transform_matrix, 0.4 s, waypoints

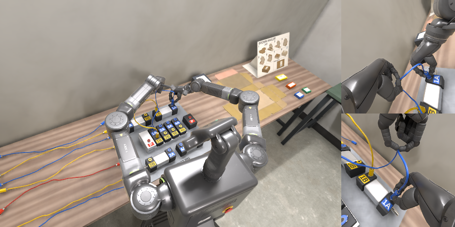R 637 -170 905, -2 22 -98, 87 48 9, 8, tips 15 33 124, 23 57 125, 6 55 125, -11 43 56, -22 42 51. L 660 -88 1001, 16 -12 -98, -79 58 -19, 0, tips 17 -39 107, 19 -53 109, 7 -45 63, -10 -43 56, -22 -42 51. Base. Camera -171 291 1863, 56 -32 -76, -39 -92 10
right matrix: -0.489 0.872 -0.020 0.637 0.849 0.481 0.218 -0.170 0.200 0.089 -0.976 0.905; gripper: 0.008; thumb: 0.015 0.033 0.124; index: 0.023 0.057 0.125; middle: 0.006 0.055 0.125; ring: -0.011 0.043 0.056; little: -0.022 0.042 0.051
left matrix: -0.591 -0.791 0.155 0.660 -0.806 0.580 -0.116 -0.088 0.002 -0.194 -0.981 1.001; gripper: 0.000; thumb: 0.017 -0.039 0.107; index: 0.019 -0.053 0.109; middle: 0.007 -0.045 0.063; ring: -0.010 -0.043 0.056; little: -0.022 -0.042 0.051
base: 0.000 0.000 0.000

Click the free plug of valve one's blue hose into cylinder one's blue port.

right matrix: -0.489 0.872 -0.023 0.636 0.851 0.482 0.210 -0.171 0.194 0.083 -0.977 0.900; gripper: 0.000; thumb: 0.018 0.055 0.115; index: 0.020 0.042 0.119; middle: 0.005 0.048 0.121
left matrix: -0.591 -0.791 0.155 0.660 -0.806 0.580 -0.116 -0.088 0.002 -0.193 -0.981 1.001; thumb: 0.018 -0.048 0.102; index: 0.021 -0.044 0.103; little: -0.021 -0.042 0.051
